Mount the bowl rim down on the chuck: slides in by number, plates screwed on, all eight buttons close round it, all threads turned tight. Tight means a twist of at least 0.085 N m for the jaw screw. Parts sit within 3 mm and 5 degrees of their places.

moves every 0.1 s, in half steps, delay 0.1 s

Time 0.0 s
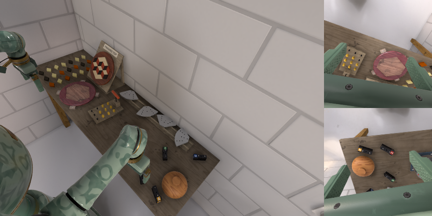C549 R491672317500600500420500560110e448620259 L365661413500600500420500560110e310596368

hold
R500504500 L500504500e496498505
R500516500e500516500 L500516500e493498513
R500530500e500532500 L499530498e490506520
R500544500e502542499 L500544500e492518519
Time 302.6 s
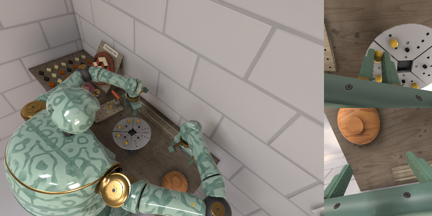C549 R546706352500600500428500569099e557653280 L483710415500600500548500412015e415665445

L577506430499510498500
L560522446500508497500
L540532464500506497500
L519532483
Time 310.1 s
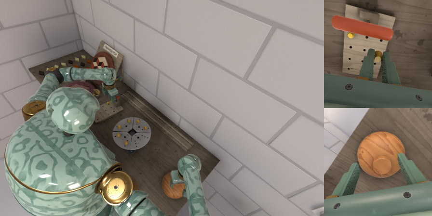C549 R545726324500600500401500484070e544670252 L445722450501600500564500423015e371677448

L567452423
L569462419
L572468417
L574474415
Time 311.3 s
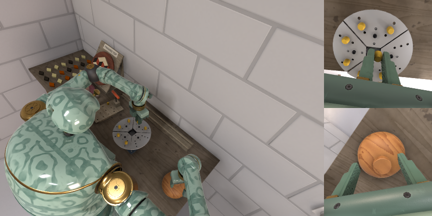C549 R545726324500600499401500484070e544670252 L492705396500600500563500423015e429657436

L544546449
L522552473
L508544491
L502528499
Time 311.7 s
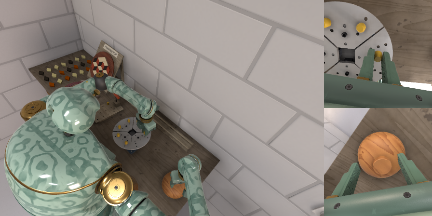C549 R545726324500600500401500484070e544670252 L500714387500600499563500423015e440662428

L500514500
hold
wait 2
L498500501
L498504501
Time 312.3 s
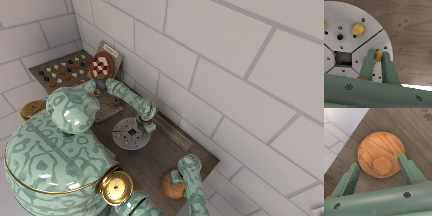C549 R545726324500600500401500484070e544670252 L500717386500600499563499423015e440665428

L498510501
L498512501
L500510500
L499510498
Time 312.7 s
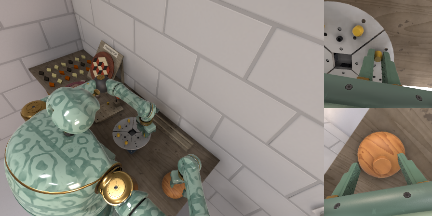C549 R545726324500600500401500484070e544670252 L500719387501600499563499423015e440667428

L499510498
L498510501
L498512501
L500514500
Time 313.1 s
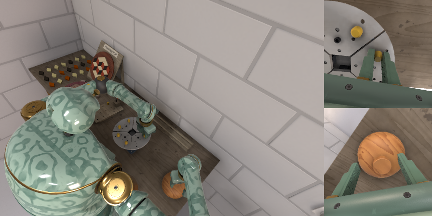C549 R545726324500600500401500484070e544670252 L500721387501600499563499423015e440668428

L500516500
L500500500
hold
hold
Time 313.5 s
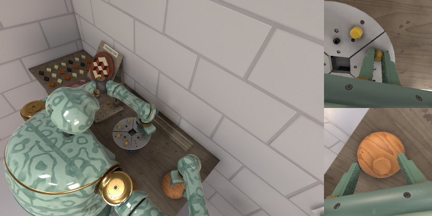C549 R545726324500600500401500484070e544670252 L500722387500600499564499423015e440669428

hold
hold
hold
L498500501500500500514
hold
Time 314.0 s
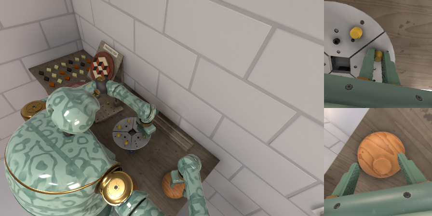C549 R545726324500600500401500484070e544670252 L500722387500600499564499423015e440669428

hold
L499486498
L499470498
L492450506
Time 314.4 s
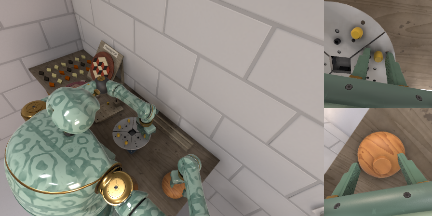C549 R545726324500600500401500484070e544670252 L500721387500600499564499423029e440668428

L482434519500502500500
L462440539501504502500
L438460563501506502500
L423484577500508500500
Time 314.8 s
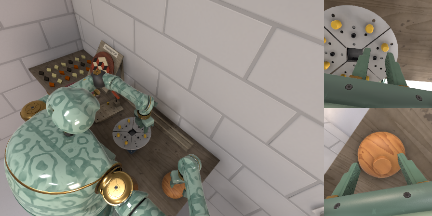C549 R545726324500600500401500484070e544670252 L496709391500600500562499422029e436659432

L419502582498508501500
L419514582498508501500
L417520582501508502500
L418524581501508502500
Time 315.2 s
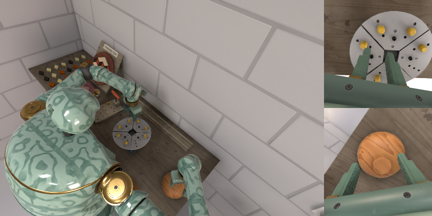C549 R545726324500600500401500484070e544670252 L479708409501600499558499418029e416661444

L419526582500508503500
L419526582500510503500e398538518
L418524581500508500500e401538509
L420524579500508500500
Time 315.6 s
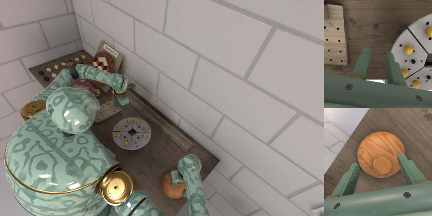C549 R545726324500600500401500484070e544670252 L462713426501600499552499415029e394668450

L420526579501508502500
L421528581501508502500
L423530580501508502500
L425536576500508500500
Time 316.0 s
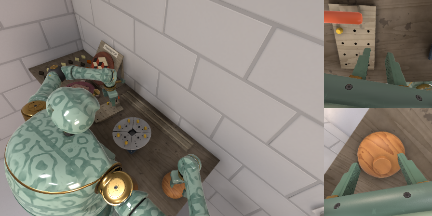C549 R545726324500600500401500484070e544670252 L444719444501600499547499412029e373674449

L427542572500508500500
L441548558
L459550542503504500500
L477542523
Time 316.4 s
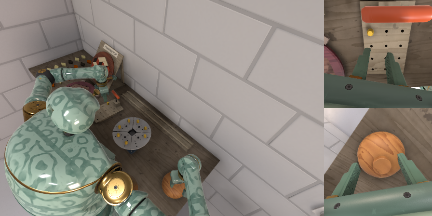C549 R545726324500600500401500484070e544670252 L429728459501600499543499410029e359679444

L490530510
L497518502500500500500
L499508498
hold
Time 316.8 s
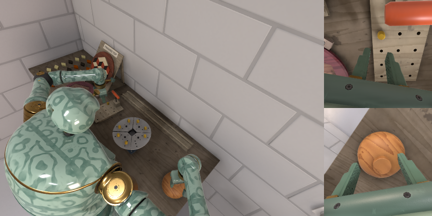C549 R545726324500600500401500484070e544670252 L426735462501600500541500409029e356682443

hold
L503500500
L514510505
L525522509
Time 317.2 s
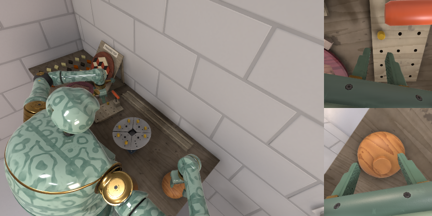C549 R545726324500600500401500484070e544670252 L426735462501600500542500409029e356682443

L529534511
L523538510
L512534506
L504524502
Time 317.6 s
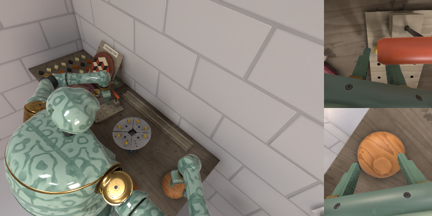C549 R545726324500600500401500484070e544670252 L432742465501600500542499409029e362687444

L500512500
hold
hold
L499498498500500500471
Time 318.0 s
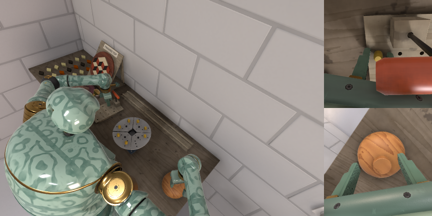C549 R545726324500600500401500484070e544670252 L432746465501600500542499409029e363688444

hold
hold
hold
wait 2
L500480500
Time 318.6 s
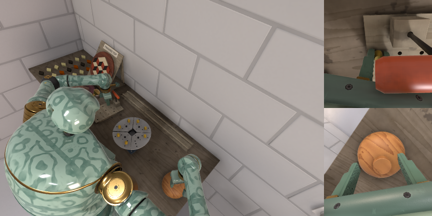C549 R545726324500600500401500484070e544670252 L432746465501600500542499409015e363688444

L502458499
L504436492
L509418483500498500500
L523410462500496500500
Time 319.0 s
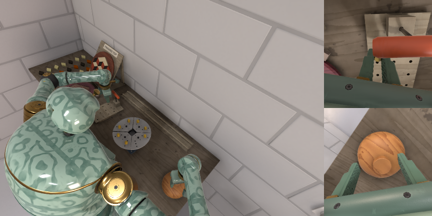C549 R545726324500600500401500484070e544670252 L433735464501600500542500409015e363685445

L539414439498496501500
L550430421498494501500
L556446409500492500500
L560462404500492500500
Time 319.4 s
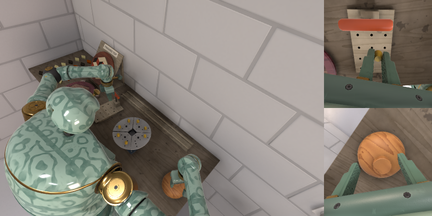C549 R545726324500600500401500484070e544670252 L442719450501600500546500411015e368676448

L561474400498492501500
L563482398498492501500
L565484397499492498500
L563484396499492498500
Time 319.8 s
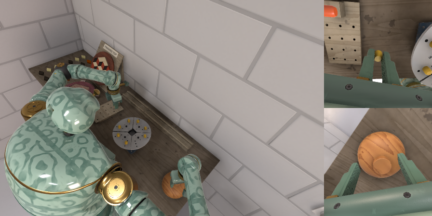C549 R545726324500600499401500484070e544670252 L455713428500600500551500414015e385670450

L562484397499492498500
L563484398500492500500
L564486400500492500500
L563488398499492498500
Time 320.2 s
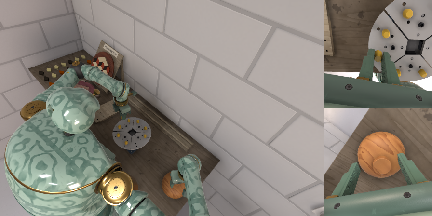C549 R545726324500600499401500484070e544670252 L469710406500600501556501417015e407663447

L563492398499490498500
L561498400499492498500
L558510405499492498500
L548524425498494497500
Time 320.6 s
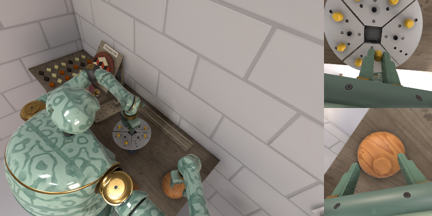C549 R545726324500600499401500484070e544670252 L482709385499600501561501421015e429657437

L534534446498496497500
L518534474
L505526491
L499514498
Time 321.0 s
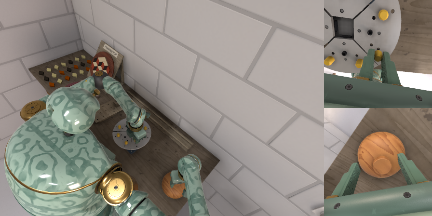C549 R545726324500600500401500484070e544670252 L488716375500600500563500423015e439660428

hold
L500500500
hold
hold
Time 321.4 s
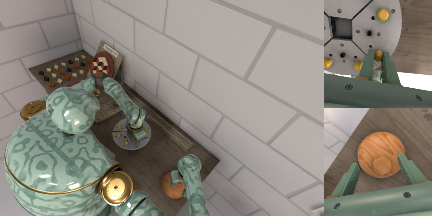C549 R545726324500600500401500484070e544670252 L488717375500600499563499423015e439662429

L499504498
L499508498
L499510498
L500510500
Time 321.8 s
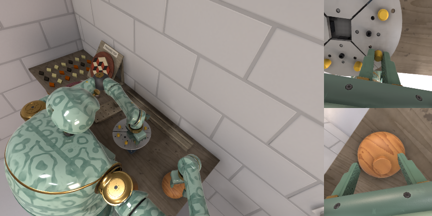C549 R545726324500600500401500484070e544670252 L488718375500600499563499423015e440663429

L500510500
L499510498
L500510500
L500512500
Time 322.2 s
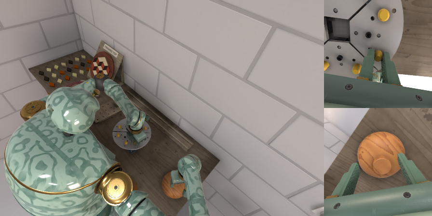C549 R545726324500600500401500484070e544670252 L488720375500600499563499423015e440664429

L498514501
L498516501
L500500500
hold
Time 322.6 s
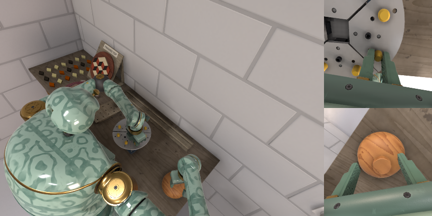C549 R545726324500600500401500484070e544670252 L488722375501600500563499423015e440665429

hold
hold
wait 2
R498500501 L498500501500500500514
R497508510
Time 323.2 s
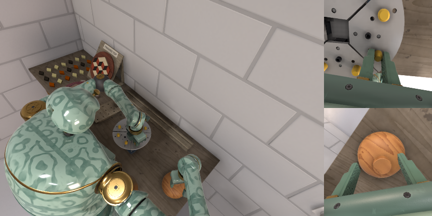C549 R545726324500600500401500484070e544670252 L488721375500600499563499423015e440665429

R495516519 L500496500
R494526528 L500480500
R492532529 L497462502
R493532523 L483448518
